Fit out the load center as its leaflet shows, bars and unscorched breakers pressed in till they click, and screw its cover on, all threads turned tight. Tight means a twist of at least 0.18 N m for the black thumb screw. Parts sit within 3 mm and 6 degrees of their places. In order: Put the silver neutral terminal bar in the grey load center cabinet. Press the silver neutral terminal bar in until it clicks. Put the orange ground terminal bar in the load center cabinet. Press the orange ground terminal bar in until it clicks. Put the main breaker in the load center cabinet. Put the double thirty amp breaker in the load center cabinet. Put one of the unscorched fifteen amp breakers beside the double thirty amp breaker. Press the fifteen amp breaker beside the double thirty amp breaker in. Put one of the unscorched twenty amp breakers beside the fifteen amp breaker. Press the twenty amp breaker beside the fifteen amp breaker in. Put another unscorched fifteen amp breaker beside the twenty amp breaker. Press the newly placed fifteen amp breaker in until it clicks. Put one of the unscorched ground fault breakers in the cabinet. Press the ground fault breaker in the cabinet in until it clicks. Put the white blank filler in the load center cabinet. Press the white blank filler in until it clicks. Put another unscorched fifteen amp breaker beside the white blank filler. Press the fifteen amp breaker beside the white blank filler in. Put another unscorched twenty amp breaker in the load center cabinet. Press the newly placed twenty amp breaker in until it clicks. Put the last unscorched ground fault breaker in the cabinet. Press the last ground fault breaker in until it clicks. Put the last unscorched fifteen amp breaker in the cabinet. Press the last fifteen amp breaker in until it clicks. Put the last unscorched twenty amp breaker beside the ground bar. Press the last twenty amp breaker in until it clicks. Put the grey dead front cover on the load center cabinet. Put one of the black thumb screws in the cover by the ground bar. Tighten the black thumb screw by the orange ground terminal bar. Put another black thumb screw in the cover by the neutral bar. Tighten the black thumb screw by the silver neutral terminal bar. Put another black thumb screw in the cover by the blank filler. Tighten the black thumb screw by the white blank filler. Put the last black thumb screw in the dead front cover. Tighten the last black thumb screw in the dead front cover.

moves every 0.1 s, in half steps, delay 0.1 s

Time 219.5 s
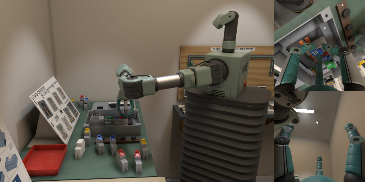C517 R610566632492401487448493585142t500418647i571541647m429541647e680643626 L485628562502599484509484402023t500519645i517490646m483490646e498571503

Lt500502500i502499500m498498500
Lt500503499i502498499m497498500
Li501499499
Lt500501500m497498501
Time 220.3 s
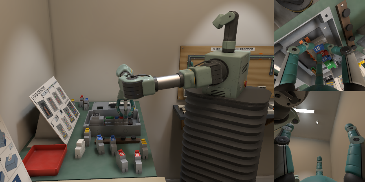C517 R610566632492401487448493585142t500418647i571541647m429541647e680643626 L485628562502599486509486401031t500523645i521488646m480488646e498571501

L504492481526500501500m499499500
L518492485523500502500t500501500i501499500
L542496493512502504500t500502501
L550506501505504503500t500503501
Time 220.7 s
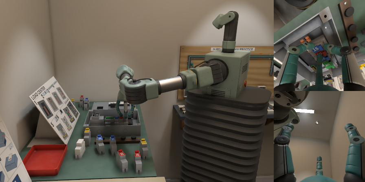C517 R609566632492401487448492585142t500418647i571541647m429541647e680643626 L485627560501600498509498400032t500522645i521488646m478487646e501573493

L537518504m500500501
L516526502
L506530499
L504532498
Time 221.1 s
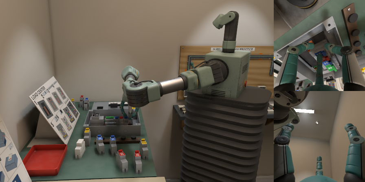C517 R610566632492401487448493585142t500418647i571541647m429541647e680643626 L491628560498600501507501400034t500525646i522487646m479489645e502575491

Lm498497503
Lm498496504
Lm497495505
L509526494m496494506
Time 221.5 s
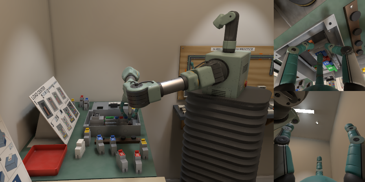C517 R610566632492401487448493585142t500418647i571541647m429541647e680643627 L490629561496600502507502400032t500525646i522487646m480491643e502576491

Lm496493506
L509522494m495492507
L511508495m494492508
L511490495t500502500i502499500m492490508
L509476494m491489507
L499466492496508495500
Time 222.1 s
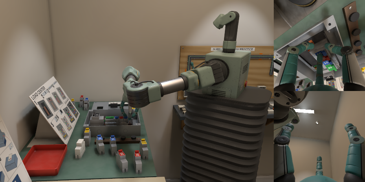C517 R610566632492401487448493585142t500418647i571541647m429541647e680643627 L491628560498600501507501400036t500526646i523487646m477488648e502575491

L469458481497538498500m494492502
L447456465498572499500m502503497
L432468454500604500500m504506496
L429480452500622500500m504506496
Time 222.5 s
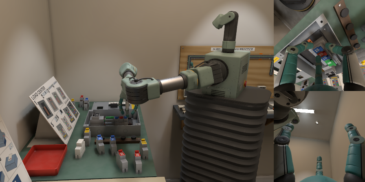C517 R609566632492401487448493585142t500418647i571541647m429541647e680643626 L485622557499600500482500402042t500527646i524486646m473482649e502569488

L427490454500634500500m502503498
L426494455499638502500
L428496456499638502500
L431496456499636502500
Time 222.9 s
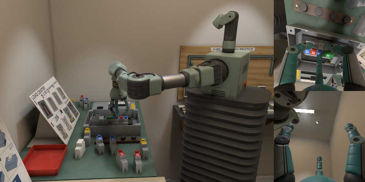C517 R609565632492401487448493585142t500418647i571541647m429541647e680643626 L473621549500600500419500442039t500527646i524486646m476486647e503563485

L432496457499634502500
L432496457499632502500
L432496457499632502500
L434496458500632503500
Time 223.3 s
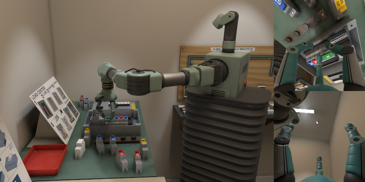C517 R609565632492401487448493585142t500418647i571541647m429541647e680643626 L461621541500600500401500516039t500527646i524486646m476486647e503560485

L434498458500632503500
Re497498500 L436500459499630502500e491480523
L434506458499628502500
L429514455499624502500
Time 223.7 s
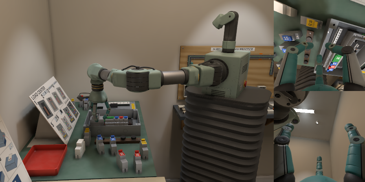C517 R609565632492401487448492585142t500418647i571541647m429541647e681643626 L449621534500600500439500580039t500527646i524486646m476486647e501557488

L436524459499604502500
L453534469499570502500
L475532483499538502500
hold
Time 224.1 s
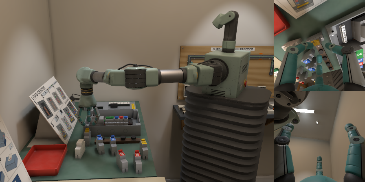C517 R609566632492401487448493585142t500418647i571541647m429541647e681643626 L438626528500600500490500600039t500527646i524486646m476486647e499558494

L500506497
hold
hold
hold
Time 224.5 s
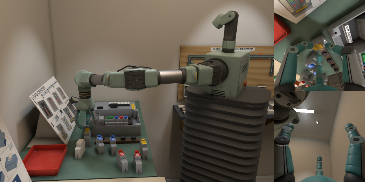C517 R610565632492401487448493585142t500418647i571541647m429541647e681643626 L438628527500600500494500600039t500527646i524486646m476486647e499559494

hold
hold
L503496502
L505494503
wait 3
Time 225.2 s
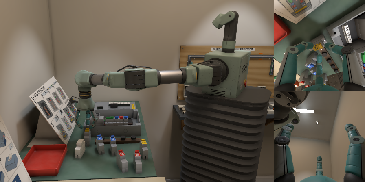C517 R609566632492401487448493585142t500418647i571541647m429541647e681643626 L438628527500600500494500600039t500527646i524486646m476486647e499559494

L504514498500498500500
L506530499500496500500
L506538499
L506534499t500497500i497502500m503502500
L504520501t500489500i490505500m510506500
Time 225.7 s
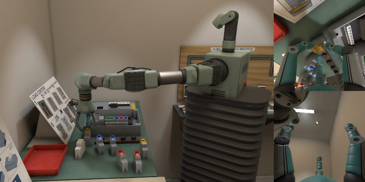C517 R609566632492401487448493585142t500418647i571541647m429541647e681643626 L438632527500600500493500600039t500527646i524486646m476486647e499561494

Lt500489500i490505500m510506500
Lt500498499i497501499m503502499
Lt500497497i493504495m507504495
Lt500492495i487508492m513507492
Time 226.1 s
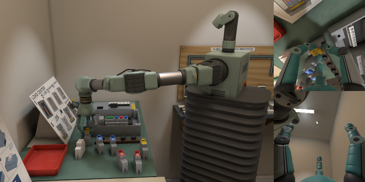C517 R609565632492401487448493585142t500418647i571541647m429541647e681643626 L438635527500600500493500600025t500520647i518489647m482490647e499563494

L503492500t500489495i484509491m516508491
L503476500t500489495
L503452500
L503416500i484508492m516507492
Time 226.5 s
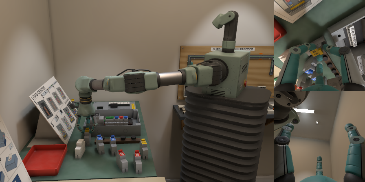C517 R609566632492401487448493585142t500418647i571541647m429541647e681643626 L438634527500600500493500600022t500519645i517491645m483491645e499562494

L508386503500496500500
L522370513503474500500i484509491
L543376526503448500500
L562410534504418501500
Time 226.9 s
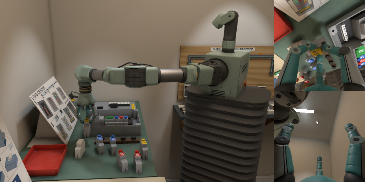C517 R609565632492401487448493585142t500418647i571541647m429541647e681643626 L439619528500600501489499599022t500518645i517491645m483491645e500554492

L570444540504398501500
L572474541505386503500
L572486544505382503500
L572494544505378503500
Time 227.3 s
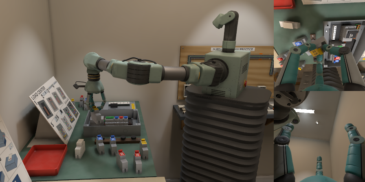C517 R610566632492401487448492585142t500418647i571541647m429541647e681643626 L450607535497600503433496574022t500518645i517491645m483491645e504551484

L574494545505376503500
L577496544502374504500
L577496547501374506500
L579496548501370506500
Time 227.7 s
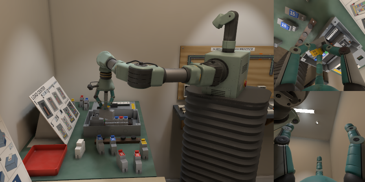C517 R609566632492401487448493585142t500418647i571541647m429541647e681643626 L461607541493600502402493521022t500518645i517491645m483491645e504553482

L579496551498366506500i483508491
L582496550497360505500
L584496552497358505500
L585498553495356504500
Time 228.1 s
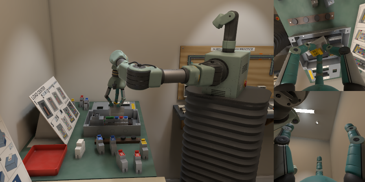C517 R609566632492401487448493585142t500418647i571541647m429541647e680643626 L474607549491599494416489447022t500518645i517491645m483491645e502555487

L589502558493360503500
L595510562493368503500e478544580
Re498500503 L576540551494400501500e485552563
L542578534497440500500e493556537
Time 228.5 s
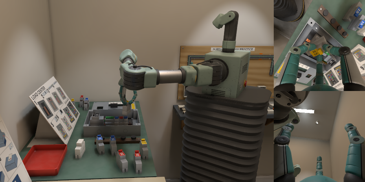C517 R609565632492401487448493585142t500418647i571541647m429541647e681642626 L490608560498599485490485402022t500518645i517491645m483491645e498562501

L510594514e501554513
L495582504e503546502
L494550498
L498524499
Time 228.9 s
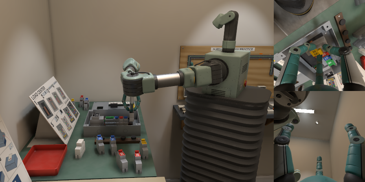C517 R610566632492401487448493585142t500418647i571541647m429541647e681642627 L493621563501599483507483402022t500518645i517491645m483491645e498568503

hold
hold
hold
hold
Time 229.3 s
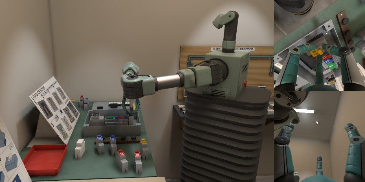C517 R610566632492401487448493585142t500418647i571541647m429541647e681643627 L493624563501599484507484402022t500518645i517491645m483491645e498570503

hold
hold
L501496498
hold
Li483507491m517506492
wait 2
L498500499501500498500
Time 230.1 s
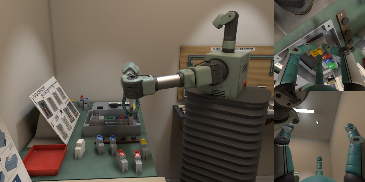C517 R610566632492401487448493585142t500418647i571541647m429541647e681643627 L492624563501599484507484402022t500518645i517490645m483490645e498570502

L494502498
L496508499
L497512500
L502514501502500501500
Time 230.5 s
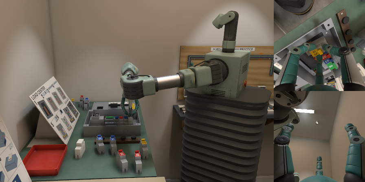C517 R609566632492401487448493585142t500418647i571541647m429541647e681643627 L491626562502599484507484401022t500518645i517490645m483490645e498571502

L502512501
L503506500
hold
L503498500
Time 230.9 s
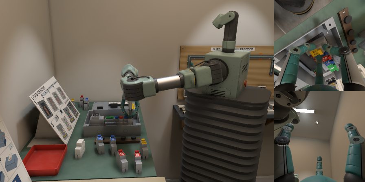C517 R610566632492401487448493585142t500418647i571541647m429541647e681643627 L491628563501599485507485401022t500518645i517490645m483490645e498573502

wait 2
Lt500495498i491504496m509503496
Lt500501500i499500500m501500500
Lt500502500i501499500m499499500
Lt500502500i502499500m498499500
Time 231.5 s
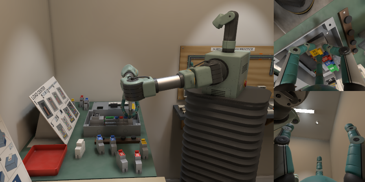C517 R610566632492401487448493585142t500418647i571541647m429541647e681643627 L491628563501599485507485401025t500519645i519490646m483490646e498573502

Lm498499500
Lt500501500
L502496497504500501500i499500500
L502496490514500500500
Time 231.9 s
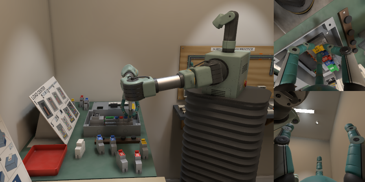C517 R610566632492401487448493585142t500418647i571541647m429541647e681643627 L491628563501599485507485401028t500522645i520489646m481489645e498573502

L503494485522500501500
L504490481526500501500t500499499
L518490485520500502500t500501500i501500500m499499500
L541494494t500502501i502499501m498499501
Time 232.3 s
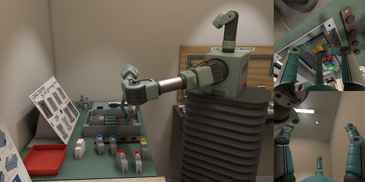C517 R610565632492401487448492585142t500418647i571541647m429541647e681643627 L492627560501600498507498400028t500521645i519489646m481489646e501575492

L549506503t500503502m498499501
L535520505m498499501
L517526504t500502500i501499500
L506530499t500501500i501499500
